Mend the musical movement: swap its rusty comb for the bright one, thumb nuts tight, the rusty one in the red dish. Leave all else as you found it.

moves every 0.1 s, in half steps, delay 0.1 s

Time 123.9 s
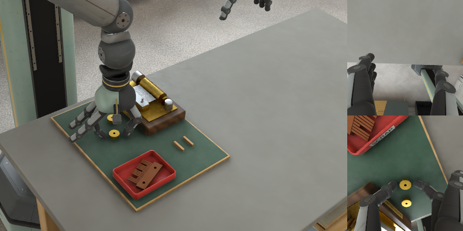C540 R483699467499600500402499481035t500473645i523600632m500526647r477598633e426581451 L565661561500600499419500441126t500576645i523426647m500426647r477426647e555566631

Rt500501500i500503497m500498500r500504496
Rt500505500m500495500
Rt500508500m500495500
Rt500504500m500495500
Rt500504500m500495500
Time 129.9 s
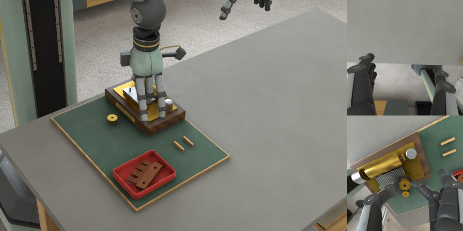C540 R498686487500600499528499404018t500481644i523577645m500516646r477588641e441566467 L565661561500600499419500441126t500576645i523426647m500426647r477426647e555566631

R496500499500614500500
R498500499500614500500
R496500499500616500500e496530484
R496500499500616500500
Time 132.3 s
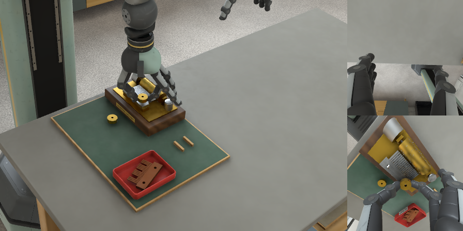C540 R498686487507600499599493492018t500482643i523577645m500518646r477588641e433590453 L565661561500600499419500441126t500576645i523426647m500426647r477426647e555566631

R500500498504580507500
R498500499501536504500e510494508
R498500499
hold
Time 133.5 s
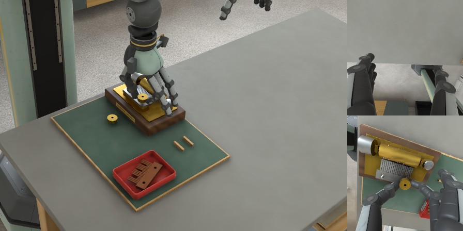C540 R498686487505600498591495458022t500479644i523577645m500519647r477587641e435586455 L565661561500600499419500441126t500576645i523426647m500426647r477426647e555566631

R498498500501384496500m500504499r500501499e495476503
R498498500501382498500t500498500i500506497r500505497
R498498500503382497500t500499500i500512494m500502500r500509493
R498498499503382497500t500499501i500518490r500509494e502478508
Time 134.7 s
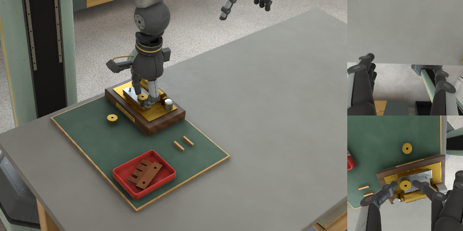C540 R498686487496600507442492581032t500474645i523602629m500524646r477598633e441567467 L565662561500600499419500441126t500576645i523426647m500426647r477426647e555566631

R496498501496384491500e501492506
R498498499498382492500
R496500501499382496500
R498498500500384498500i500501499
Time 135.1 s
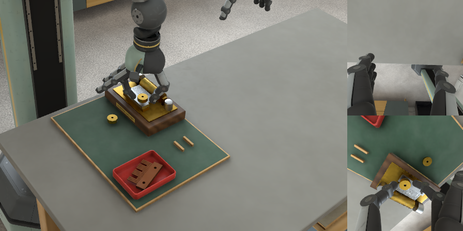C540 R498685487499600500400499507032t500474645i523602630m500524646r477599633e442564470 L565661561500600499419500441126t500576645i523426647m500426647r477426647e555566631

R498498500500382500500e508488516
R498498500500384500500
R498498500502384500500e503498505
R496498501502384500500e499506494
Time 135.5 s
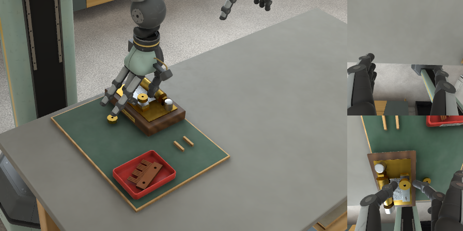C540 R498685487500600499431499427032t500474645i523602630m500524646r477599633e444559475 L565661561500600499419500441126t500576645i523426647m500426647r477426647e555566631

R496498501502384500500e500502500
R496498501500386500500e502502501
R498498500500388498500
R498500500500416498500
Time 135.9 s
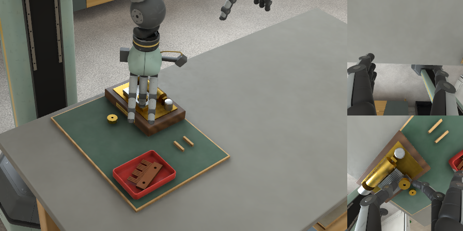C540 R498685487500600499511499401032t500474645i523602630m500524646r477599633e444559475 L565661561500600499419500441126t500576645i523426647m500426647r477426647e555566631

R496498501500462500500
hold
hold
R498500499i500501499
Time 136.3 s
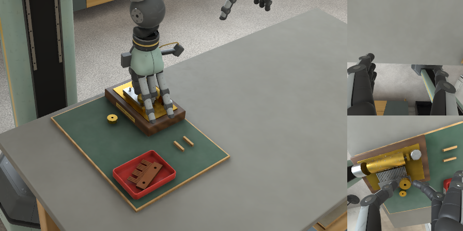C540 R498685487500600499547499412032t500474645i523602630m500524646r477599633e444558477 L565661561500600499419500441126t500576645i523426647m500426647r477426647e555566631

R498500500500506500500t500504500m500497500
R497498503500512500500t500505500m500495500
R497498503500518500500
R496500501500528500500t500505500m500495500e496514484
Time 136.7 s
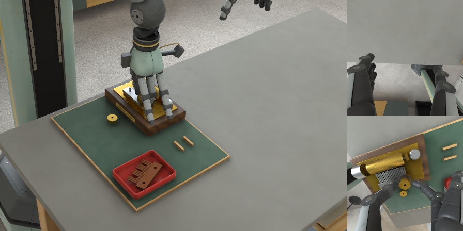C540 R498685487500600499543499410028t500476645i523601631m500522646r477599633e444558476 L565661561500600499419500441126t500576645i523426647m500426647r477426647e555566631

R498500500500562500500t500502500m500498500e488534462
R498498500500596500500t500503499i500501499m500495498r500503497
R498498499498614500500t500506498i500498501m500490496r500500499
R498498500498618500500t500508497i500495504m500486495r500497503
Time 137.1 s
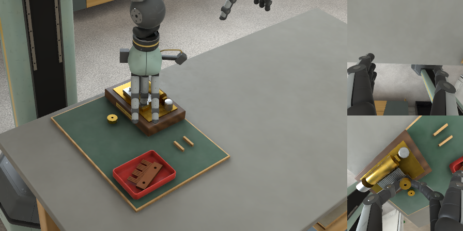C540 R498685487500600500500500400021t500480645i523601631m500519646r477599633e442564470 L565661561500600499419500441126t500576645i523426647m500426647r477426647e555566631

R498498500498616500500i500493505m500488496r500495504
R498498500500618500500t500509497i500494504m500488496r500495504
R498498500500618500500i500497502r500495503
R498498499498616500500t500509497i500499500m500488496r500496503e496530483
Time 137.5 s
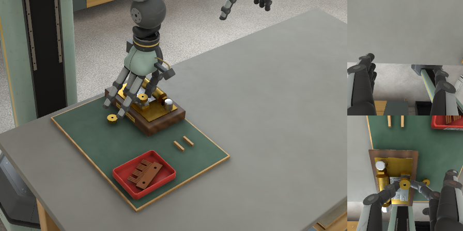C540 R498685487499600500422499437019t500480644i523590639m500517646r477594637e440571464 L565661561500600499419500441126t500576645i523426647m500426647r477426647e555566631

R498498499498616500500r500497502
R498498499498616500500
R498500499501618506500
R498500499504616509500e502528493
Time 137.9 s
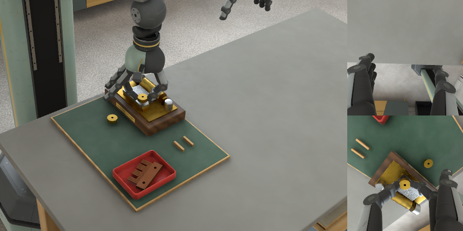C540 R498685487499600500402499519019t500481644i523585643m500517646r477589640e438578460 L565661561500600499419500441126t500576645i523426647m500426647r477426647e555566631

R497500497507618511500i500504497r500499501e498522492
R495500497508618508500
R493500498507616504500
R494500500502616501500m500487495r500500499
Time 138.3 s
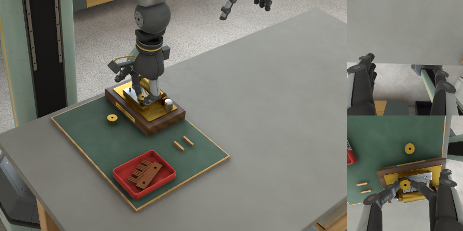C540 R498685487496600508453492588018t500481644i523584643m500517646r477589640e437584457 L565661561500600499419500441126t500576645i523426647m500426647r477426647e555566631

R494500501500616502500e476530479
R494500501500616500500
R494500501498618500500
R495498503497616503500e500520498
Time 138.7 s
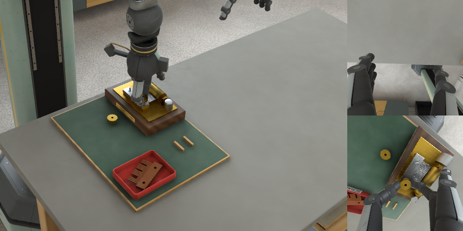C540 R498685486504600509538490592018t500482644i523584643m500518646r477585643e430592451 L565661561500600499419500441126t500576645i523426647m500426647r477426647e555566631

R497498503497614505500e507504502
R497498503499612502500e510484508
R497498503498612500500e510480508
R497498503499612502500e515482511
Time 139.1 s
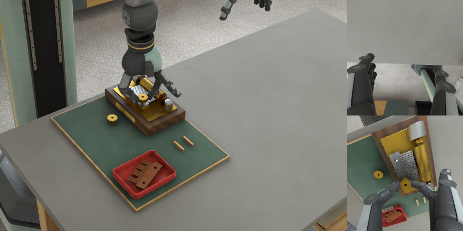C540 R498685487507600502595492532018t500482644i523584643m500518646r477584643e431593452 L565662561500600499419500441126t500576645i523426647m500426647r477426647e555566631

R498498500501614506500e523472519
R500498500504614507500
R500498500501580506500e517504510
R498498499501532504500
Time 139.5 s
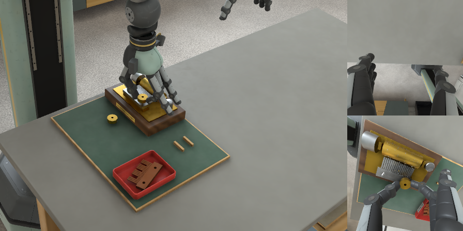C540 R498685487504600498587496450018t500481644i523584643m500518646r477584643e435589454 L565661561500600499419500441126t500576645i523426647m500426647r477426647e555566631

hold
hold
R498498500500494498500t500507498i500505497m500489496r500505497
R498498500500488498500t500503499i500502499m500495499r500502499
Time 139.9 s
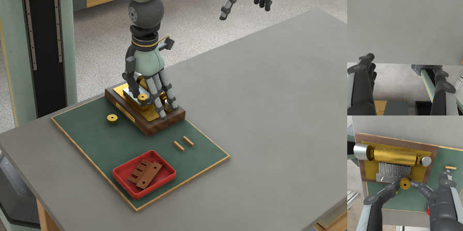C540 R498685487502600498579498438018t500481644i523584643m500517646r477584643e436589455 L565661561500600499419500441126t500576645i523426647m500426647r477426647e555566631

R496498501500482498500t500499500i500499500m500501500r500499500
R496498501499472496500i500499501r500498501
R496500501499438494500t500499500m500501500
R496500499498402492500t500499500i500497502m500501500r500498502e489478499
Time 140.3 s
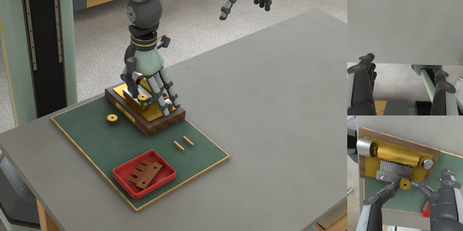C540 R498685487504600498587496450021t500480645i523583643m500519646r477584643e435589455 L565661561500600499419500441126t500576645i523426647m500426647r477426647e555566631

R496498501499386494500t500497500i500503499m500502500r500501499
R498496500501384498500t500495500m500504500r500503498
R498498500501382498500t500496500r500504498e497478503
R498500499503384495500i500507495r500506496
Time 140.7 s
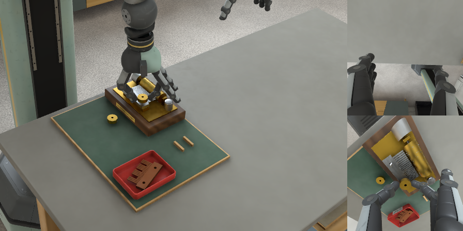C540 R498685487507600502596493527026t500477645i523585643m500521646r477582644e432584454 L565661561500600499419500441126t500576645i523426647m500426647r477426647e555566631

R498500499503384497500i500512491r500511493e504476509
R498498499503382497500i500510493r500514490
R500498500501382498500i500515488r500510493e523470525
R500498500502382500500i500511491r500506495
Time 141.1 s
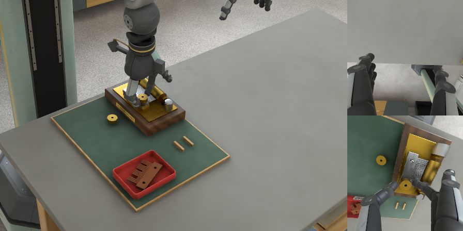C540 R498686487504600509540490591031t500475645i523590639m500523646r477592638e433579456 L565661561500600499419500441126t500576645i523426647m500426647r477426647e555566631

R500498502500384500500i500509493r500505496
R499498502497384497500e536464543
R496496501492382494500i500506495r500506494
R496496501492384492500r500504496
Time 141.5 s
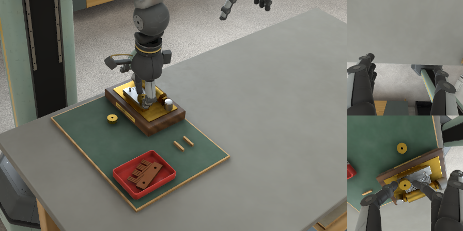C540 R498686487496600508455491589031t500475645i523599633m500524646r477598633e440571463 L565661561500600499419500441126t500576645i523426647m500426647r477426647e555566631

R494498501494384491500r500503497
R496498501496382491500r500504496e504482516
R496498501499382494500r500504496
R498498500501384498500
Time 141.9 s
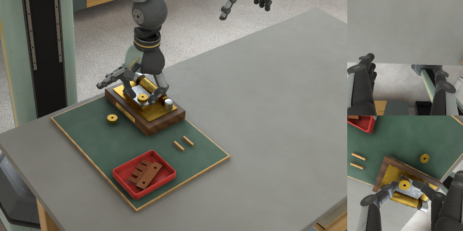C540 R498685487499600500402499522031t500475645i523603629m500524646r477599632e442564470 L565661561500600499419500441126t500576645i523426647m500426647r477426647e555566631

R498498500501384498500
R498498500500382498500e506488517
R496498501500384500500e504496509
R496498501500382500500e503498505
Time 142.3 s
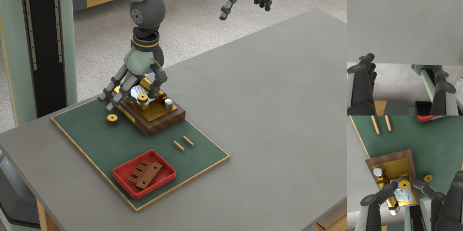C540 R498685487500600499421499439031t500475645i523603629m500524646r477599632e443560474 L565661561500600499419500441126t500576645i523426647m500426647r477426647e555566631

R498498500502382500500e502502500
R498500500502384500500e502500501
R498500500500386500500e503500503
R496498501500394498500
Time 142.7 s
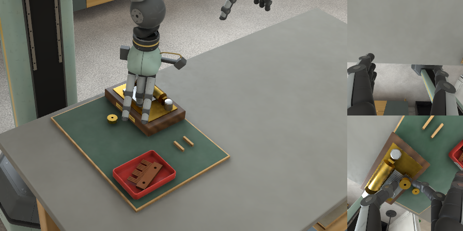C540 R498685487500600500497500400031t500475645i523603629m500524646r477599632e444559475 L565661561500600499419500441126t500576645i523426647m500426647r477426647e555566631

R496498501500432500500
R498498500500474500500
hold
hold
